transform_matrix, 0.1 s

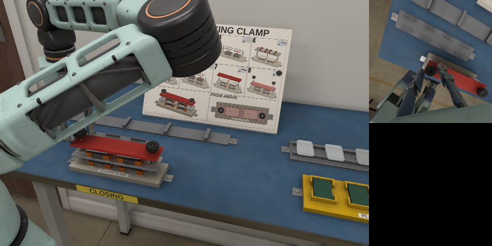R 335 146 108, 1 -1 -100, 87 -49 1, 42. Base. Camera -45 -455 549, 68 50 -54, 59 -81 0
matrix: 0.489 0.873 0.006 0.335 0.873 -0.488 -0.007 0.146 -0.003 0.009 -1.000 0.108; gripper: 0.042
base: 0.000 0.000 0.000

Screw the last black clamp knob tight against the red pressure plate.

matrix: 0.491 0.871 0.006 0.335 0.871 -0.491 -0.007 0.146 -0.003 0.009 -1.000 0.108; gripper: 0.023
